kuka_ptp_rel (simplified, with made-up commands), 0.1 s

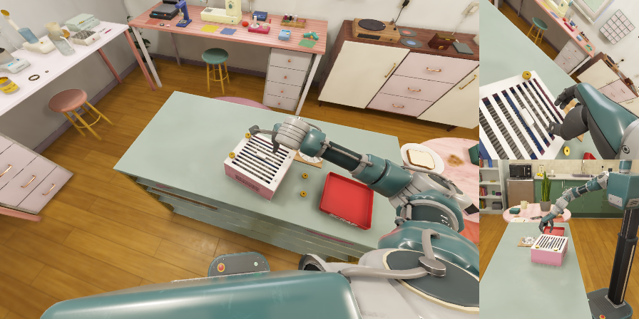R joints 40 53 -57 118 26 -82 71, 513 -183 183, 1 1 -100, 97 -24 1, 35, tips 15 22 125, 23 72 126, 6 72 126, -10 40 66, -21 39 59. Torso joints 821. Base. Head -5 58. Camera 121 -11 728, 53 -4 -85, -9 -100 0

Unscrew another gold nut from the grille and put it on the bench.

PTP_REL {A1 2.19, A2 -5.11, A3 -0.89, A4 -4.58, A5 -1.81, A6 -4.31, A7 4.06}
GRIP(34.9)
SET_torso({t1 2.0})
